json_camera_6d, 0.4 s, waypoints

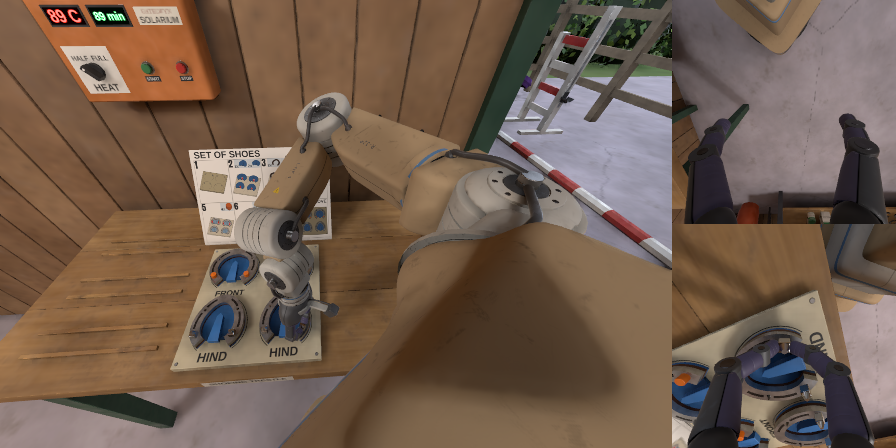R -79 233 556, 0 71 70, -35 66 -67, 9, tips 0 -12 146, 0 13 146. L -415 496 229, -1 72 70, 10 70 -71, 126, tips 0 74 147, 0 -73 147. Base. Head -56 44. Camera 613, 0 -72 -70
{"right": {"position": [-0.079, 0.233, 0.556], "rotation": [0.936, 0.250, -0.249, -0.353, 0.658, -0.665], "gripper": 0.009, "thumb": [0.000, -0.012, 0.146], "index": [0.000, 0.013, 0.146]}, "left": {"position": [-0.415, 0.496, 0.229], "rotation": [0.995, -0.064, 0.074, 0.098, 0.696, -0.712], "gripper": 0.126, "thumb": [0.000, 0.074, 0.147], "index": [0.000, -0.073, 0.147]}, "base": [0.000, 0.000, 0.000], "head": [-0.982, 0.772]}

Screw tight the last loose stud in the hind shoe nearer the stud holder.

{"right": {"position": [-0.079, 0.234, 0.556], "rotation": [0.297, 0.670, -0.681, -0.955, 0.207, -0.213], "gripper": 0.000, "thumb": [0.000, -0.002, 0.142], "index": [0.000, -0.002, 0.140]}, "left": {"position": [-0.415, 0.496, 0.229], "rotation": [0.995, -0.063, 0.075, 0.098, 0.695, -0.712], "gripper": 0.126, "thumb": [0.000, 0.074, 0.147], "index": [0.000, -0.073, 0.147]}, "base": [0.000, 0.000, 0.000], "head": [-0.983, 0.772]}
